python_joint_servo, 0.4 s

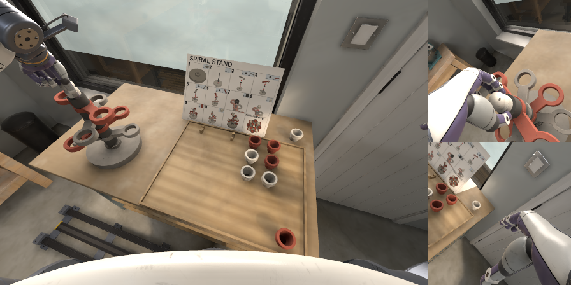R joints -49 68 96 130 96 -99 19, 304 -450 349, 0 0 -100, 100 0 0, 96, tips 15 -12 123, 21 106 124, 4 106 125, -13 107 122, -28 104 102. L joints 84 67 -64 103 55 -101 75, 557 437 298, 2 -3 -100, -66 -75 1, 32, tips 15 -23 124, 24 -70 125, 6 -70 125, -10 -40 66, -22 -39 59. Torso joints 689. Base. Head 0 52. Camera 125 0 594, 62 0 -79, 0 -100 0
right.servo_j([-0.849, 1.186, 1.682, 2.277, 1.668, -1.727, 0.327])
right.gripper.move(0.096)
right.move_thumb(0.015, -0.012, 0.123)
right.move_index(0.021, 0.106, 0.124)
right.move_middle(0.004, 0.106, 0.125)
right.move_ring(-0.013, 0.107, 0.122)
right.move_little(-0.028, 0.104, 0.102)
left.servo_j([1.462, 1.177, -1.117, 1.799, 0.966, -1.767, 1.305])
left.gripper.move(0.032)
left.move_thumb(0.015, -0.023, 0.124)
left.move_index(0.024, -0.070, 0.125)
left.move_middle(0.006, -0.070, 0.125)
left.move_ring(-0.010, -0.040, 0.066)
left.move_little(-0.022, -0.039, 0.059)
torso.move(0.689)
base.move(0.000, 0.000, 0.000)
head.move(0.000, 0.908)

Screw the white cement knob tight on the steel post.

right.servo_j([-0.849, 1.187, 1.681, 2.277, 1.667, -1.727, 0.328])
left.servo_j([1.401, 1.308, -1.060, 1.800, 1.176, -1.422, 0.748])
left.gripper.move(0.013)
left.move_thumb(0.018, -0.051, 0.115)
left.move_index(0.022, -0.056, 0.122)
left.move_middle(0.006, -0.058, 0.121)
left.move_ring(-0.010, -0.040, 0.063)
left.move_little(-0.021, -0.039, 0.057)
